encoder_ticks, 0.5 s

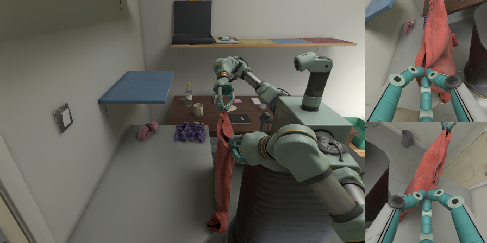R joints 125 53 -94 123 -55 53 -127, 362 -47 1146, 3 82 -57, 100 -4 0, 2, tips 0 -7 147, 7 7 148, -7 5 148. L joints 85 81 -41 121 -75 88 -131, 362 258 1147, 33 -75 -57, -91 -41 0, 0, tips 0 5 148, 10 -6 149, -6 -3 149. Torso joints 265. Base. Camera 497 806 1543, 5 -88 -48, -100 -5 -2
3467,2656,981,3453,1421,2656,604,2,0,-7,147,7,7,148,-7,5,148,3019,2974,1576,3425,1199,3044,562,0,0,5,148,10,-6,149,-6,-3,149,265,0,0,2048

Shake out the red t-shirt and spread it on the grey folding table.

3456,2662,959,3474,1415,2628,600,34,0,19,129,-24,-14,120,24,-13,120,2983,2999,1566,3446,1215,2999,547,42,0,-23,129,-26,15,119,29,17,117,266,0,0,2048
